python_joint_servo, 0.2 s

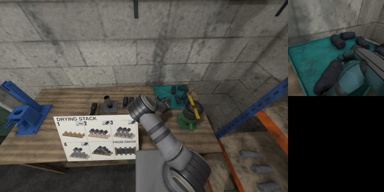R joints -43 66 -44 111 3 -24 106, 575 -27 31, 56 30 -78, 47 -88 0, 81, tips 11 -13 102, 19 84 105, 3 81 105. Torso joints 573. Base. Head -3 50. Camera 17 155 761, 64 -3 -77, -5 -100 0
arm.servo_j([-0.743, 1.149, -0.770, 1.940, 0.045, -0.422, 1.858])
arm.gripper.move(0.081)
arm.move_thumb(0.011, -0.013, 0.102)
arm.move_index(0.019, 0.084, 0.105)
arm.move_middle(0.003, 0.081, 0.105)
torso.move(0.573)
base.move(0.000, 0.000, 0.000)
head.move(-0.051, 0.872)

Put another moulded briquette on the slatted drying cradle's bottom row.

arm.servo_j([-0.711, 1.016, -0.773, 2.001, -0.113, -0.466, 1.830])
arm.gripper.move(0.067)
arm.move_thumb(0.009, -0.007, 0.103)
arm.move_index(0.018, 0.077, 0.107)
arm.move_middle(0.003, 0.070, 0.105)
head.move(-0.050, 0.871)
